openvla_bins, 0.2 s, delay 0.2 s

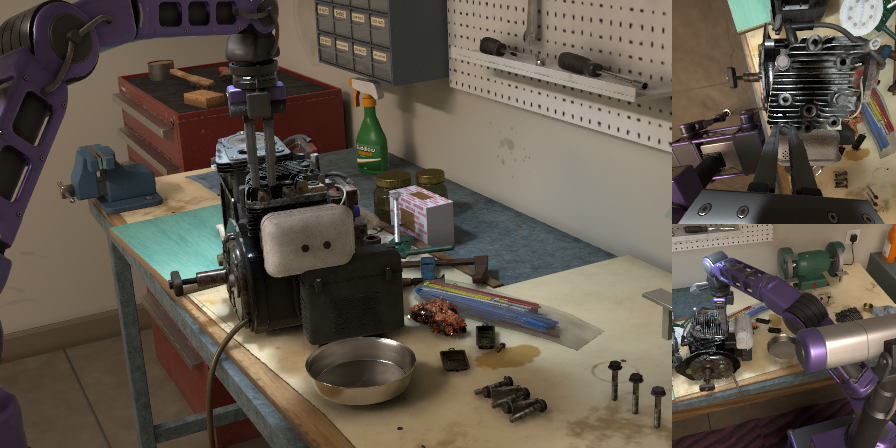R -107 -69 1500, 6 95 32, 99 -11 13, 12. Camera 663, -7 -94 -32

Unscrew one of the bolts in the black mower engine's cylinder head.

127 128 128 123 44 100 0
